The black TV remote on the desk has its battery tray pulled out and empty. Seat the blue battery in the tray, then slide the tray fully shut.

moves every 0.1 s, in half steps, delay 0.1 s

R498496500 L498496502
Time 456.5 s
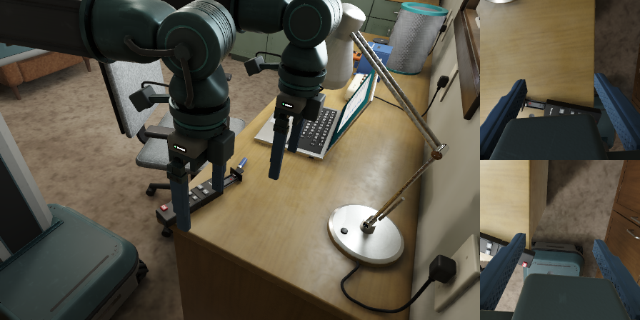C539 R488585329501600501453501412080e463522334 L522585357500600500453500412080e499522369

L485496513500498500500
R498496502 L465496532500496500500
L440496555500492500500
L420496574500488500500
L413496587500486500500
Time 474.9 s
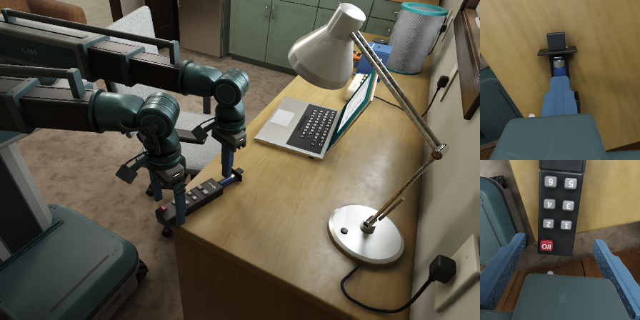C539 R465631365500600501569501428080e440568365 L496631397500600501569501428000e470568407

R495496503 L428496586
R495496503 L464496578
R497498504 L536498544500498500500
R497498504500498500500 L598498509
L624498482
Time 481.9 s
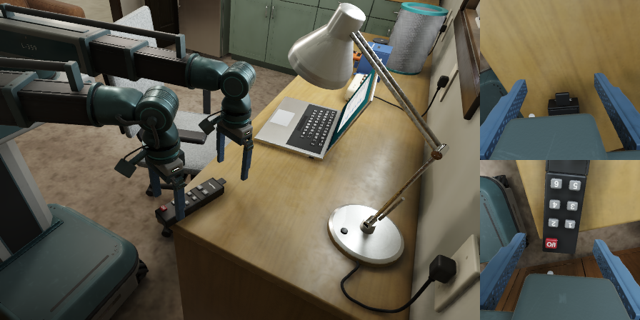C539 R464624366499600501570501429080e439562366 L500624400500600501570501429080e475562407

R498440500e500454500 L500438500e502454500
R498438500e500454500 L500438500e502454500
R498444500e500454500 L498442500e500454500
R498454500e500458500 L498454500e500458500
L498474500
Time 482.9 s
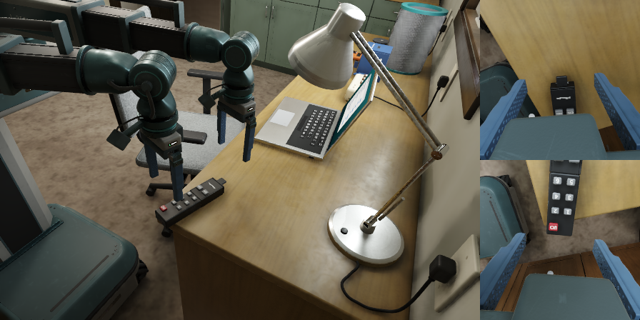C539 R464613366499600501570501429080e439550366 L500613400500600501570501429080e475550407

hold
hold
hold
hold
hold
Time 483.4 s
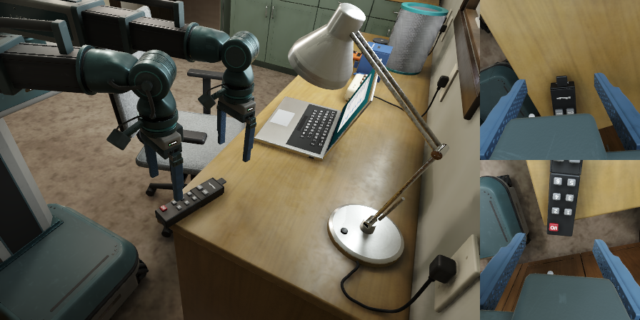C539 R464613366499600501570501429080e439550366 L500613400500600501570501429080e475550407

done
